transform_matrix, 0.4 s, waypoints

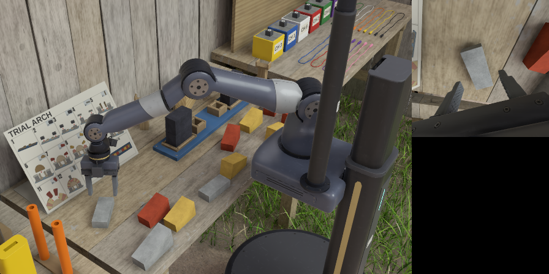R 507 489 94, -10 13 -99, -83 -56 1, 69. Base. Camera -467 1276 1197, 47 -65 -59, -81 -59 1
matrix: 0.552 -0.828 -0.102 0.507 -0.817 -0.561 0.134 0.489 -0.168 0.009 -0.986 0.094; gripper: 0.069
base: 0.000 0.000 0.000

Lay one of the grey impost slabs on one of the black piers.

matrix: 0.557 -0.825 -0.099 0.506 -0.814 -0.565 0.136 0.499 -0.168 0.005 -0.986 0.084
